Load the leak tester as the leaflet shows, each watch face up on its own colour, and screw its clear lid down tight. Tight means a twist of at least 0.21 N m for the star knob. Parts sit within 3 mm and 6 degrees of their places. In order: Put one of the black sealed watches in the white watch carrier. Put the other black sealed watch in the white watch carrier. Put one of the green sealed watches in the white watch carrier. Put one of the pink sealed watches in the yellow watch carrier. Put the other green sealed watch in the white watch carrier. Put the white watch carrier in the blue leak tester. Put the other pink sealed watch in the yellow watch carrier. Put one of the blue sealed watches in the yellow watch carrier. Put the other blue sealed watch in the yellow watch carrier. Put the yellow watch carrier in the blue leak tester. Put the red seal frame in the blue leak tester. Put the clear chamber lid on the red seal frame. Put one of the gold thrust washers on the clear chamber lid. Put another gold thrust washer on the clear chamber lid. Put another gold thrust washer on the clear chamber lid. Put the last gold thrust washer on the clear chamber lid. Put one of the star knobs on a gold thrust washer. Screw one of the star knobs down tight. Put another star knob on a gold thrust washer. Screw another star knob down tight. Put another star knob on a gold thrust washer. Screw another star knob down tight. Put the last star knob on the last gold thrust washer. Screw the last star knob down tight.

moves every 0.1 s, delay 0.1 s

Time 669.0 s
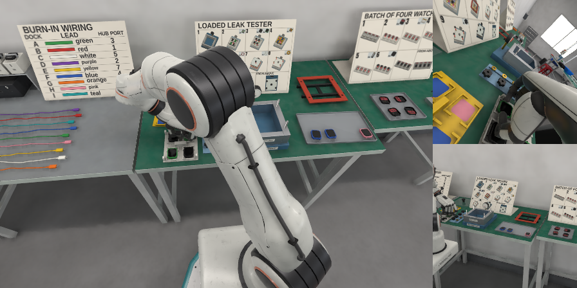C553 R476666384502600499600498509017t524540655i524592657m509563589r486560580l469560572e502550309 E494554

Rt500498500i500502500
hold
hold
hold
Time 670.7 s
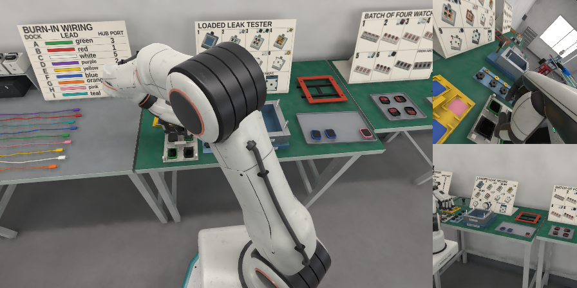C553 R473655379502600499600498509018t524539655i524595657m509562605r486557591l470556584e504546304 E494554

Rt500495507i498509510
Rt500478520i497528520
Rt501459521i498539518r500500501
Rt499459512i500538507
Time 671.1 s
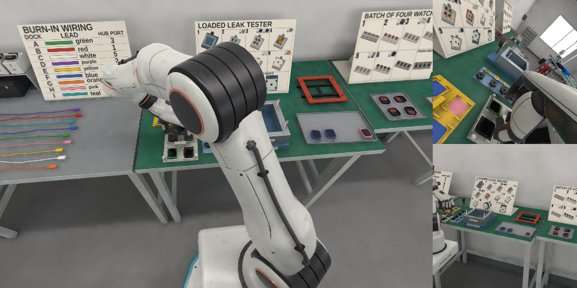C553 R473655379502600499600499509044t524524671i521617675m509562605r486557593l470555585e504546304 E494554

Rt497471501i501520500
Ri501510498
Rt498494498
Ri500503499
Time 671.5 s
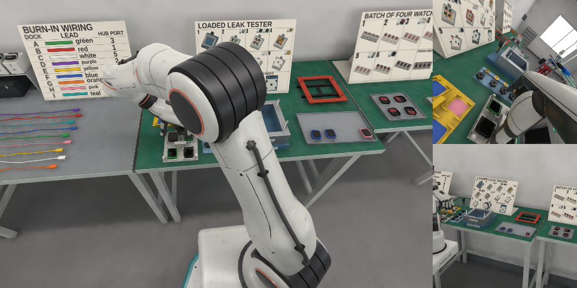C553 R473655379502600499600499509096t522487676i522646677m509562605r486557593l470555585e504546304 E494554

Rt500498499
hold
hold
hold
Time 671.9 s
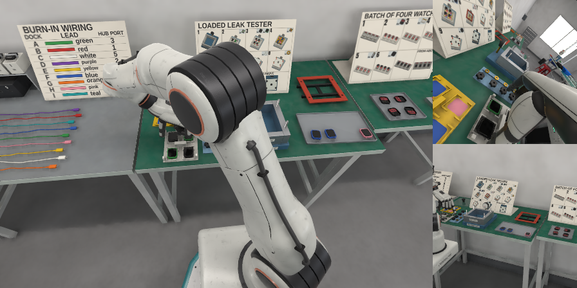C553 R473655379502600499600499509099t521485675i522648676m509562605r486557593l470555585e504546304 E494554

R499497496t500512502i500495502
R497496492t500517502i500489502
R495496488501501501500t500516501i500490501
R494498486t500511500i500490500
R494500488t500511500i500489500
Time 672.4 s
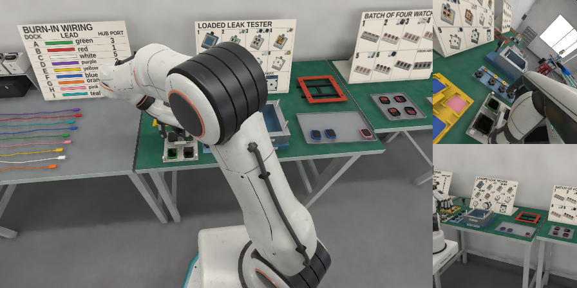C553 R472654376501600500600499509078t522501677i522638678m509562605r486557593l470555585e504545302 E494554

R496502491t500514500i500488500
Rt500513500i500488500
Rt500510500i500489500
R501499500500500501500t500509500i500488500
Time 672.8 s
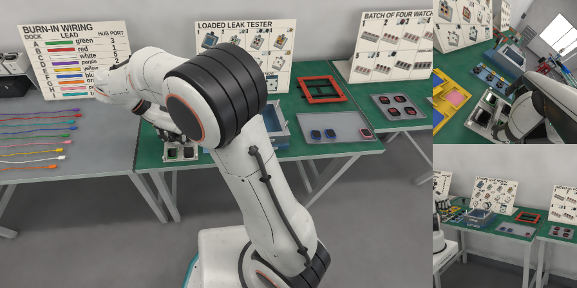C553 R470655373501600500600499509055t522516677i522623678m509562605r486557593l470555585e504544301 E494554

Rt500508500i500488500
R501499499t500497500i500499500
Rt500505499i500493499m500500499r500500499l500501499
Rt500501500i500497500m500500501r499500500l500501500
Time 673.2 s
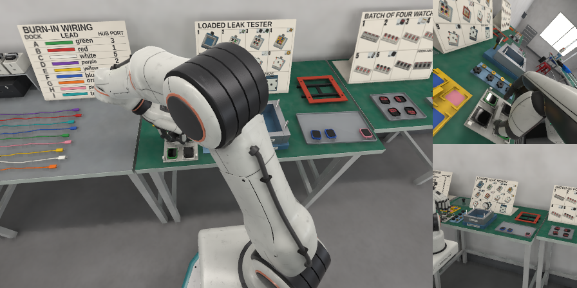C553 R470655373500600500600500508043t522523677i522611678m509562605r486557593l470555585e504544301 E494554

Rt500504500i500495500m500500501
Rt500505500i500495500m499500500
Rt501516498i501485498m500500496r500500497l500500497
Rt500501500i500499500m500500499r500500501l500499500
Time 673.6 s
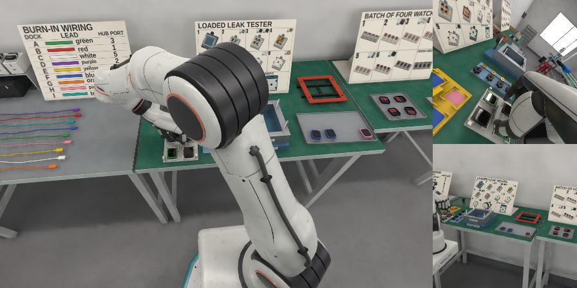C553 R470655373500600500600500509035t522527677i522605678m509562606r485557593l470556585e504544301 E494554

Rt499495500m500500502
Rt499492501i499507501m500500503r500500502
hold
hold
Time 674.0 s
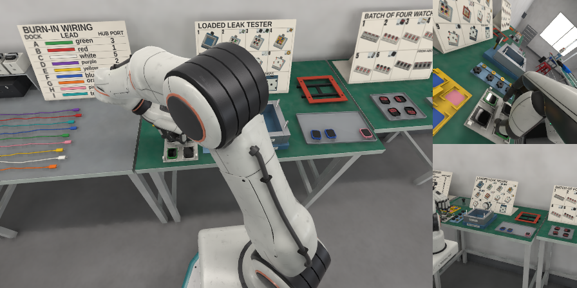C553 R470655373500600500600500509033t521528676i522604678m509562606r486557594l469555585e504544301 E494554

R501504499
R500511499
R500514498
R501512498
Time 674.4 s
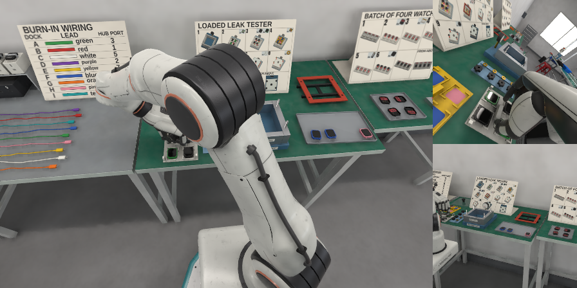C553 R469658373500600500600500508034t521528677i522605678m509562606r486557594l469555585e503545301 E494554

R501508499
R501505499
R501502499
R501501499499500500500
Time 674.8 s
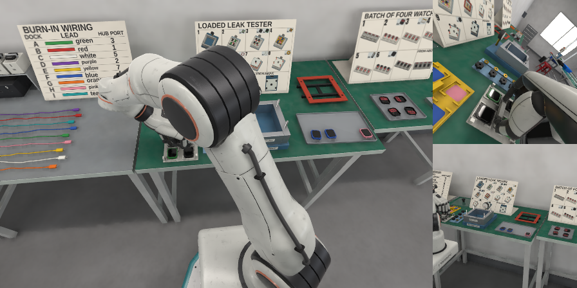C553 R469662372500600500600500508034t521528677i522605678m509562606r486557594l469555585e502546302 E494554

hold
R501499500
Rt500503500i499499500
Rt500506500i499495500
Rt500506500i500495500
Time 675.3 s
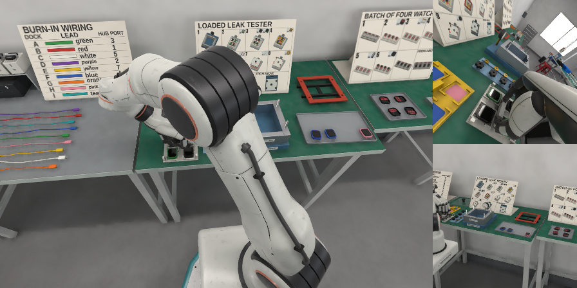C553 R469662372500600499600500508033t521528677i521604678m509562606r486557594l469555585e502546303 E494554

Rt500505500i500494500
Rt500504500i500494500
Rt500499500i500495500
Rt500499500i500494500
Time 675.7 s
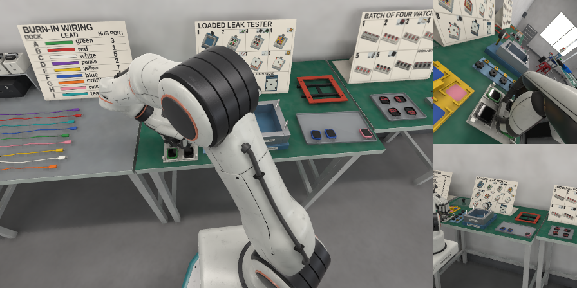C553 R469662372500600499600500508024t521535677i521598678m509562606r486557594l469555585e502546303 E494554

Rt501508498i501492498m500500499r500500499l501501499
Rt501518496i502484495m500500496r500500496l501501497
Rt502526493i503476492m500499495r500500496l501501496
Rm500500495r500500496l501501496
Rm500500495r500500496l501501496
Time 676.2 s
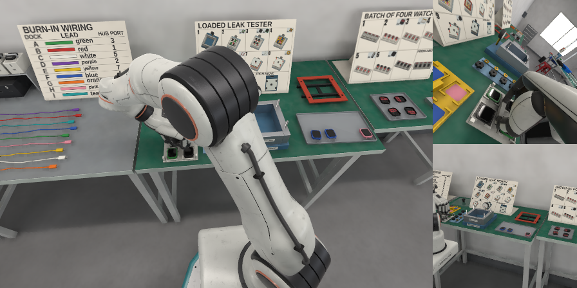C553 R469662372500600499600500508021t521536676i522595678m509561602r486557591l470556582e502546303 E494554

Rm500500495r500501496
Rm500500496r500501496l500501497
Rm500500496r500501496l500501497
Rm500500496r500501496l500501497
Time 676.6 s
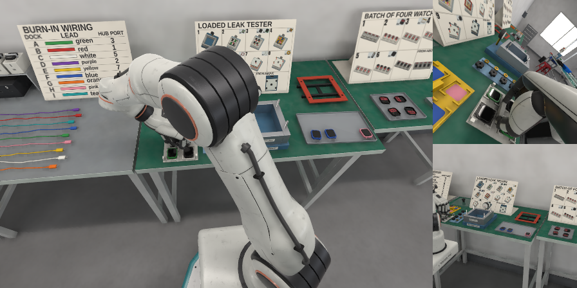C553 R469662372500600499600500508021t521536676i521595678m509561596r486558586l470557577e502546303 E494554

R501492499m500500496r500501496l500501497
R501484500
R505473500m500502498r499502498l500501498
R510465501
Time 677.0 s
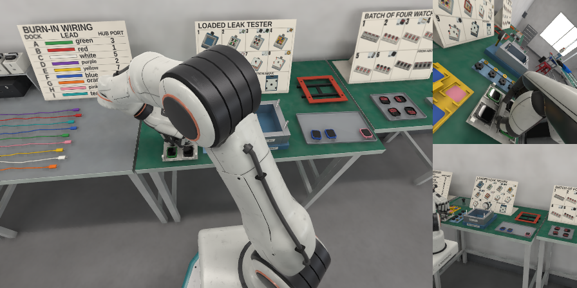C553 R469659372500600499600500508021t521536676i521595677m509561591r486559581l469559573e503545302 E494554

R520458504
R531456507
R543460510500500500500
R552465512
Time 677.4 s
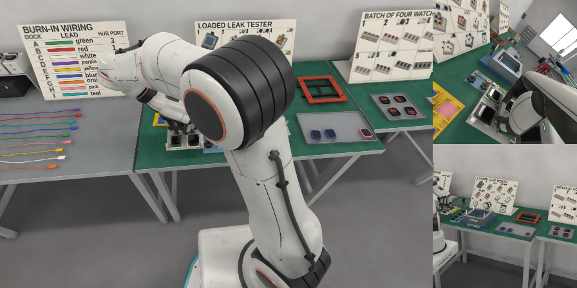C553 R478642374500600500600500509022t521536676i521595677m509563590r485560580l469560572e511539297 E494554

R558471513
R561477513500500499500
R563484514
R564488514
